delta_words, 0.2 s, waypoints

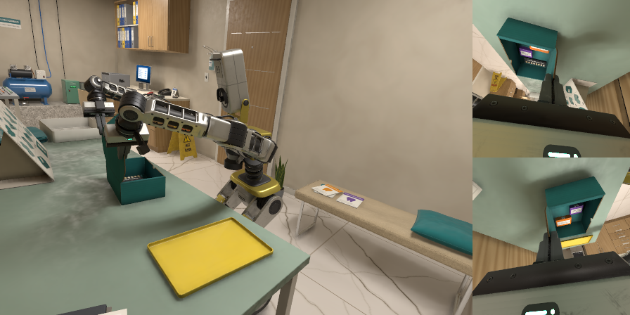R -508 281 1020, 35 81 -48, 81 0 59, 2. L -327 280 769, -35 81 48, -81 0 -59, 2. Base. Camera 476, 3 31 95, 100 -10 0

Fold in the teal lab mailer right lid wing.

R right 3 away 2 tipnear 1 cw 2 tipleft 1 close 2 L right 2 away 2 tipnear 1 ccw 2 tipleft 1 close 2 B500500500
